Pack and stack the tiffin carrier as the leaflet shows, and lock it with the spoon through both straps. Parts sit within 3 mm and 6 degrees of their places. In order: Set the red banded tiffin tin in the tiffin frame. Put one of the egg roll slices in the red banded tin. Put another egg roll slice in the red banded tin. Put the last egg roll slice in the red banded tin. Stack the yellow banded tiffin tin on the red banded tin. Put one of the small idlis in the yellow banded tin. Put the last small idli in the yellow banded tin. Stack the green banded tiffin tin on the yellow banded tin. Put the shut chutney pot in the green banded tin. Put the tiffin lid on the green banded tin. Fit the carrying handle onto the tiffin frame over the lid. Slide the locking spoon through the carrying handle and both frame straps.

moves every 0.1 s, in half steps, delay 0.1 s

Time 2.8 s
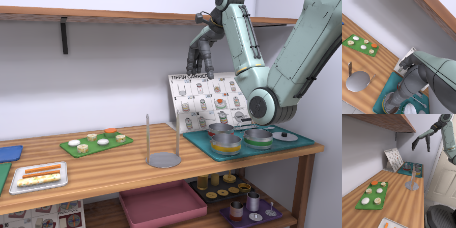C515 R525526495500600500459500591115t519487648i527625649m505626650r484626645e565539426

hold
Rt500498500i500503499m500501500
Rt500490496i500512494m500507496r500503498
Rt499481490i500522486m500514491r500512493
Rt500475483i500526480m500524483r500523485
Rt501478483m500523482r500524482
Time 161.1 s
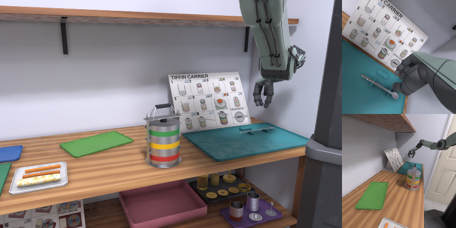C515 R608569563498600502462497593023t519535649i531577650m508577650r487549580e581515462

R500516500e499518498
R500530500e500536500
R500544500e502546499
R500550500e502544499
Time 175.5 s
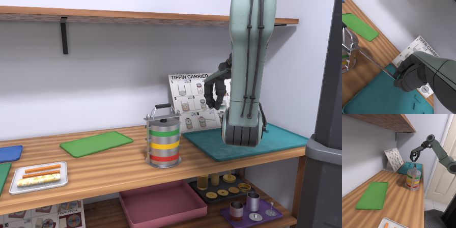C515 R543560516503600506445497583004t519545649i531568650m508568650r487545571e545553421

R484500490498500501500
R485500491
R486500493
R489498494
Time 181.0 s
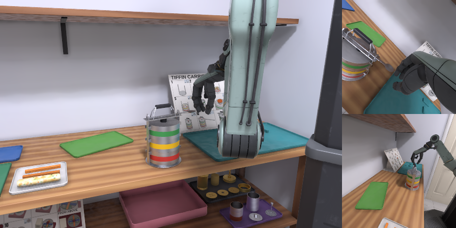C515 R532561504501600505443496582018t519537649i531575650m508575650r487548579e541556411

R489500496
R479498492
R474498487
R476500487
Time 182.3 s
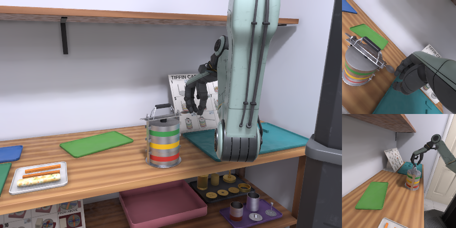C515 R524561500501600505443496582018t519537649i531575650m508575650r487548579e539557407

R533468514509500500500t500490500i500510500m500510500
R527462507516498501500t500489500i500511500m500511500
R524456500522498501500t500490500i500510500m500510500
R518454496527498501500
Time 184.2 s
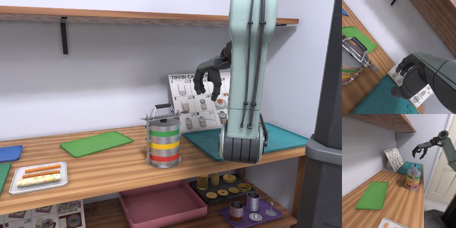C515 R534546503500596529442477578050t519522649i531591650m508591650r487548579e541557405

done
